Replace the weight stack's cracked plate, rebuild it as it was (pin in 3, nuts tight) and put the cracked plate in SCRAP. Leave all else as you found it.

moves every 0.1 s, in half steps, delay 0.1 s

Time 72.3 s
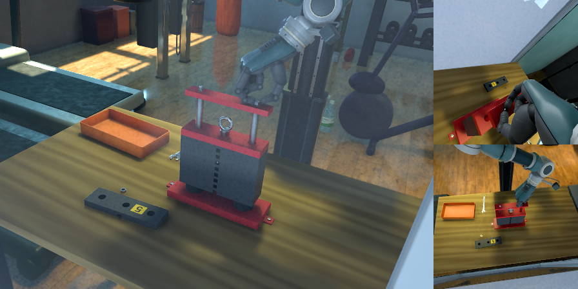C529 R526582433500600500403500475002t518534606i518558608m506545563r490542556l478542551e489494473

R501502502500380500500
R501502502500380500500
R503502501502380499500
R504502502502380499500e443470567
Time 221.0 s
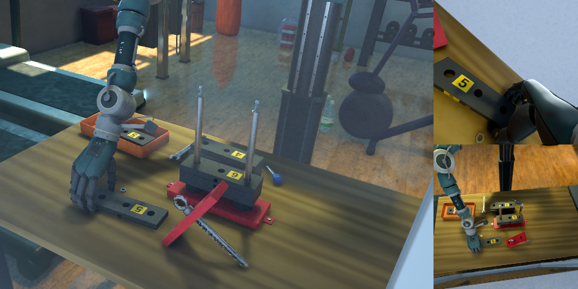C529 R443647434499600501464501407064t515507625i521586625m504586626r488587622l472588610e461535509

Rt500503500i500495500m500495500r500495500l500501499
Rt500503500i500495500m500498500r500495500l499503498
Rt500503500i500501500m500500499r500495500
Rt500504500i500501500r500501500l499508498
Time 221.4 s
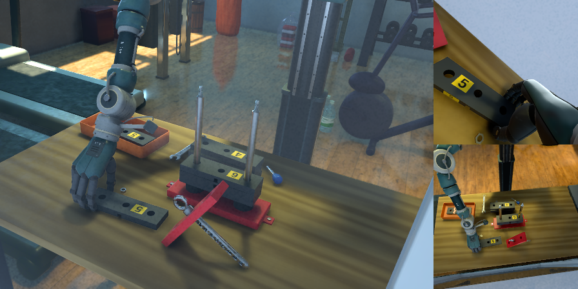C529 R442647434499600501464500407055t515511625i521581626m504581626r488581622l473582611e461535509

Rt500500499i500499500m500499500r500499500
Rt501511499i500492500m500495500
Rt501523496i500486498m500491499r500496499l500502500
Rt502531493i500482497m500490498r500495499l500499500
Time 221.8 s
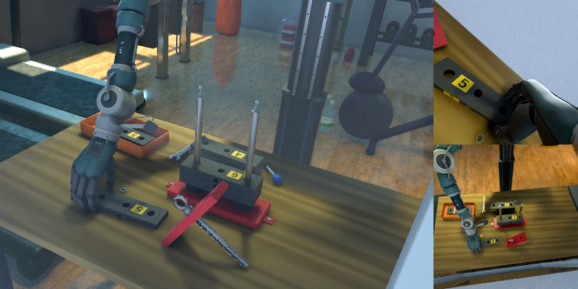C529 R442647434499600501464500407053t515513624i521581626m504581626r488581622l472590609e460535509

hold
Rt502531493i499481497m500488498l500498501
hold
hold
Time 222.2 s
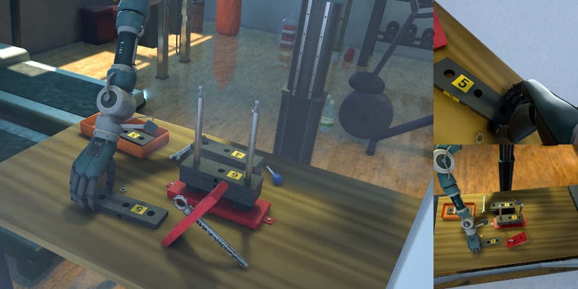C529 R443647434499600501464500407050t515515624i521580625m504580626r487580621l472588609e460535509

Rl500501500
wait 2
R504492502500500504500
R506486501503500508500
R506480499504500510500
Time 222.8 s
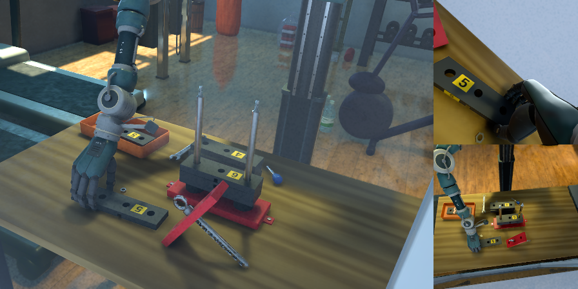C529 R443647434498600502465501406050t516514624i520580626m504580626r487580621l472588610e460535509

R507476500504502510500
R510480512503508508500
R513484528501516506500
R516490540501524502500
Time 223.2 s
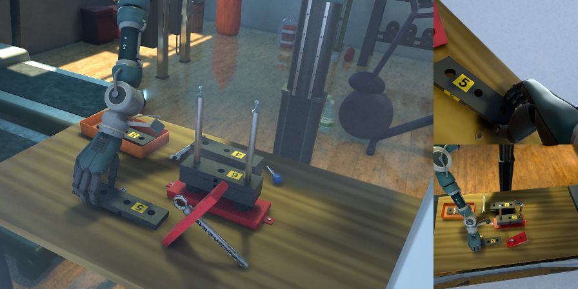C529 R444644436492600504461501408050t516514624i520579626m504579626r487579621l472588610e459532510

R517492546500528500500
R519494549500528500500t500532492m501490497r501496500
R518494548498528501500
R513496539498524501500
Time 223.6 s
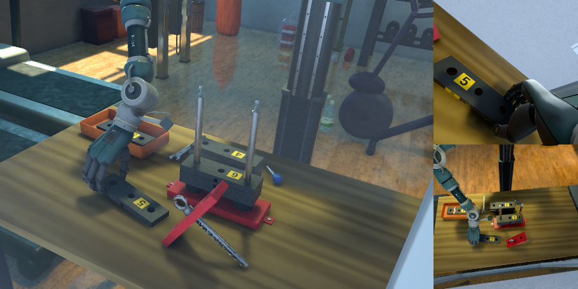C529 R447644445492600506443501418050t518514625i520580626m504579626r488578621l472588610e456533518

R509498530499516498500t497532492
R505502516497508495500
R503504508494502494500
R502502503
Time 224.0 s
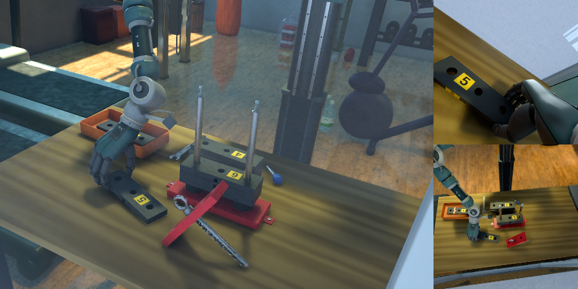C529 R448645450495600505434500424050t517515625i520580626m504579626r488579622l472588610e455534522

hold
Rt496531492
hold
R503502501t497524495i501486498m500492498r500497500
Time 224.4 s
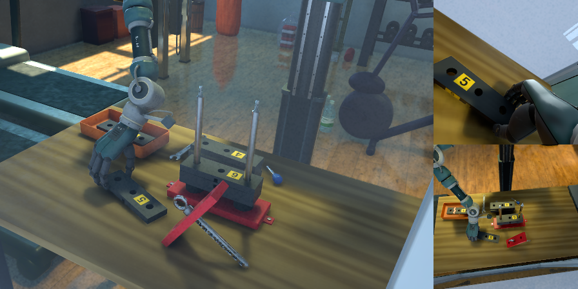C529 R448645450496600504434500424050t517515624i520580626m504579626r488579622l472588610e455535523

Rt499508499i500495499m500497499r500499500
R504500502t501500500i500501500m500501500r500501500
Rt501499500i500501500m500501500r500501500
Rt500499500i500502500m500502500r500502500l500502499
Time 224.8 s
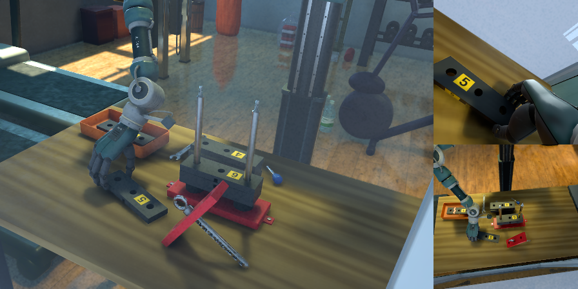C529 R448645450496600503435500424053t517513624i520581626m504581625r488580622l472588610e455535523

Rt500498500i500502500m500502500r500502500l500503499
Rt500494500i500505500m500505500r500505500l500507498
Rt499493500i500507500m500507500r500507500
Ri500504500m500504500l500506498
Rt498498500i500501500
